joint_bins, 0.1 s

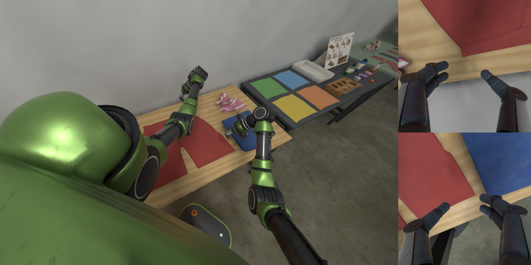R joints -27 34 82 45 -110 92, 569 117 957, 12 12 -99, 64 -77 -2, 55, tips 0 -37 146, 12 35 146, -12 35 146. L joints 20 48 55 -43 -107 -75, 673 528 957, 14 13 -98, -68 73 0, 60, tips 0 39 146, 12 -38 146, -12 -38 146. Torso joints 613. Base. Head 34 54. Camera 96 43 1609, 48 33 -81, 57 -82 0

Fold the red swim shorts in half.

128 128 128 128 128 128 111 128 128 128 128 128 128 128 128 128 128 128 128 128 128 128 121 128 128 128 128 128 128 128 128 128 121 128 128 128 128 128
